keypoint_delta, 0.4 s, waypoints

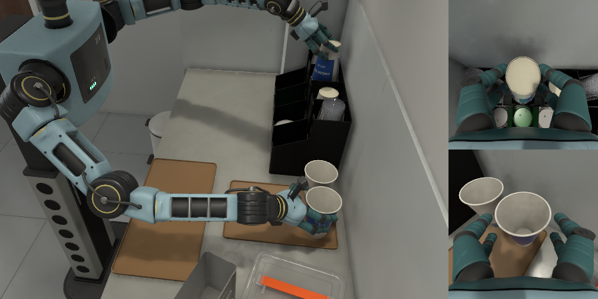R 226 739 601, 76 50 41, 47 1 -88, 96, tips 19 -56 131, 19 56 131, -19 56 131, -19 -56 131. L 325 543 1076, 76 64 -10, -13 -1 -99, 44, tips 19 30 130, 19 -31 131, -19 -32 131, -19 32 131. Base. Camera 855, 0 67 74, 100 0 0

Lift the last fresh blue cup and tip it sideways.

R520513513504502494498501501t500500500i500500500m500500500r500500501 L502563500502501514498501485t500497500i500503500m500505500r500496500 B500500500
